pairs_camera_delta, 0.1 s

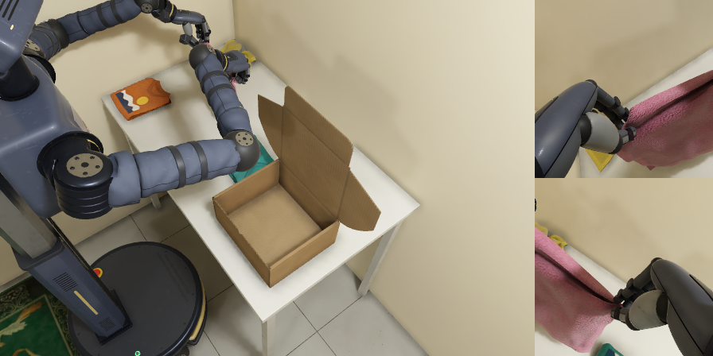R -105 -317 1334, 0 38 93, 71 -65 27, 2, tips 16 34 126, 21 52 126, 3 50 127, -12 47 121, -28 49 110. L -214 -444 1424, 25 66 71, -87 48 -13, 1, tips 18 -37 124, 21 -54 126, 4 -52 125, -13 -47 122, -28 -49 110. Base. Camera 1933, 0 -59 -81

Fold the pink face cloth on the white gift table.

R: position x=+3 y=-3 z=-9 rotation rx=+0.3 ry=+0.4 rz=-0.3 grip=-2 thumb thumb_x=+0 thumb_y=+17 thumb_z=-5 index index_x=-1 index_y=-8 index_z=-3 middle middle_x=+1 middle_y=-6 middle_z=-3 ring ring_x=+0 ring_y=+0 ring_z=+0 little little_x=+0 little_y=+1 little_z=+0 | L: position x=+0 y=-5 z=-6 rotation rx=+0.8 ry=+0.0 rz=+0.1 grip=-1 thumb thumb_x=-1 thumb_y=-10 thumb_z=-3 index index_x=-1 index_y=+6 index_z=-3 middle middle_x=+0 middle_y=+2 middle_z=-1 ring ring_x=+0 ring_y=+0 ring_z=+0 little little_x=+0 little_y=+0 little_z=+0 | base forward=+0 left=+0 turn_left=+0.0
